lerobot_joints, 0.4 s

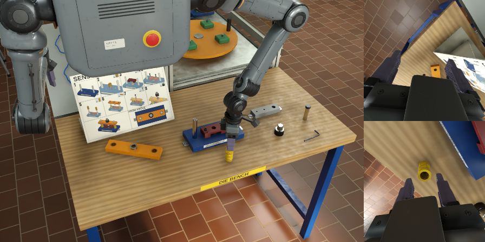R joints 21 71 -110 105 -2 -33 32, 68 -390 95, 0 0 -100, 91 -42 0, 48. L joints -6 10 -3 115 29 -110 16, 380 300 293, 0 0 -100, 63 -77 0, 94. Torso joints 762. Base. Camera -938 119 1144, 73 -22 -64, -29 -96 0
{"right_j1.pos": 21.1, "right_j2.pos": 71.3, "right_j3.pos": -110.2, "right_j4.pos": 105.3, "right_j5.pos": -2.2, "right_j6.pos": -33.0, "right_j7.pos": 32.3, "right_grip.pos": 51, "left_j1.pos": -6.2, "left_j2.pos": 9.8, "left_j3.pos": -3.2, "left_j4.pos": 114.6, "left_j5.pos": 28.6, "left_j6.pos": -110.2, "left_j7.pos": 16.5, "left_grip.pos": 100, "t1.pos": 762.5, "forward.pos": 0.0, "left.pos": 0.0, "turn_left.pos": 0.0}

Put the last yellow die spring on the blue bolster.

{"right_j1.pos": 19.0, "right_j2.pos": 65.1, "right_j3.pos": -109.4, "right_j4.pos": 96.4, "right_j5.pos": -1.4, "right_j6.pos": -29.7, "right_j7.pos": 33.5, "right_grip.pos": 51, "left_j1.pos": -6.2, "left_j2.pos": 9.8, "left_j3.pos": -3.2, "left_j4.pos": 114.6, "left_j5.pos": 28.6, "left_j6.pos": -110.2, "left_j7.pos": 16.5, "left_grip.pos": 100, "t1.pos": 762.5, "forward.pos": 0.0, "left.pos": 0.0, "turn_left.pos": 0.0}
